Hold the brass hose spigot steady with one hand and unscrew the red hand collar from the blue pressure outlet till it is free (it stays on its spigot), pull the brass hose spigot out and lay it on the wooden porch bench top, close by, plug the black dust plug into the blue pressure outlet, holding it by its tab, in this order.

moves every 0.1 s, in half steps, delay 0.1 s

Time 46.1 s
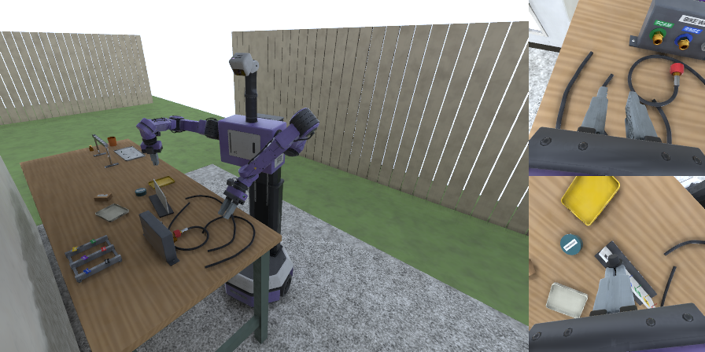C528 R355653560498599513599500515002e363617634 L458673471451571449428501570028e541573486

R583482376490422495500
R583490376490422495500
R584498374492422494500
R584506374492422494500e492476377
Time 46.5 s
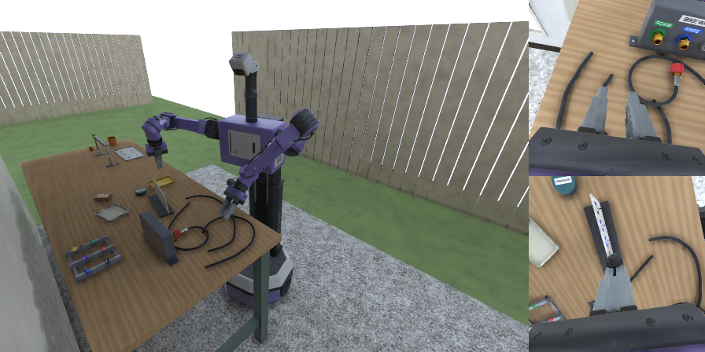C528 R371649537495600507578500562002e357606612 L458673471451571449428501570028e541573486

R584514374493422492500
R581522374493422492500
R580532375493422492500
R580540378495422491500e523520374
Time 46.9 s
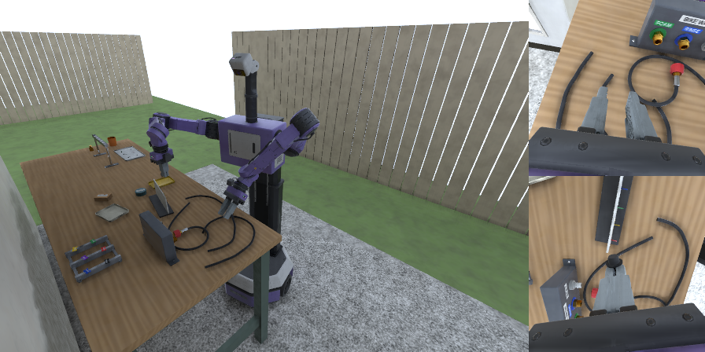C528 R383650518496600503548499588002e357604595 L458673471451571449428501570028e541573486

R578552379495422491500e529538380
R574562383496422490500e537548384
R568576389498424491500e543560391
R561590397498424491500
